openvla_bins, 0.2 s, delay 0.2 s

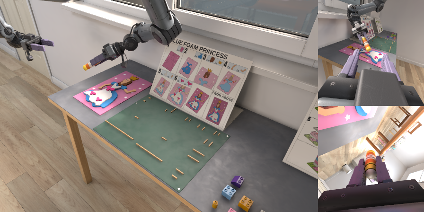R -324 -217 1193, -88 46 12, -9 8 -99, 26. L -569 -306 1210, 93 22 -29, -36 56 -75, 55. Base. Camera 1391, 0 -80 -60

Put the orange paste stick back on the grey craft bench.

122 128 139 123 155 92 40 126 127 128 128 128 128 149 128 128 128
